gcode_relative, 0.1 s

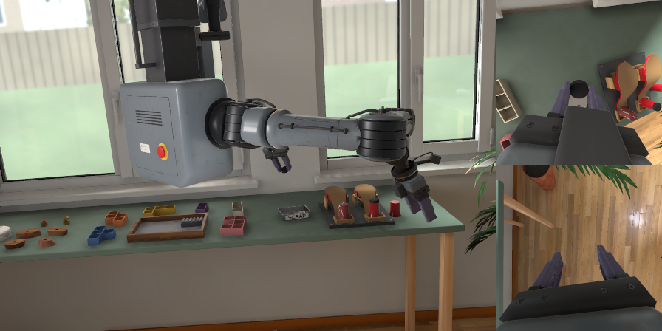R 463 -484 186, 34 -20 -92, -49 -87 0, 65. L 659 250 176, 45 0 -89, 37 -91 18, 34. Base. Camera -710 -1122 655, 63 74 -23, 75 -66 -8

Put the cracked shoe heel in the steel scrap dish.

T2 G91 G1 X0.0 Y0.0 Z0.0 A0.0 B0.0 C0.0 S20.4
M100 (base) 0.0 0.0 3.7
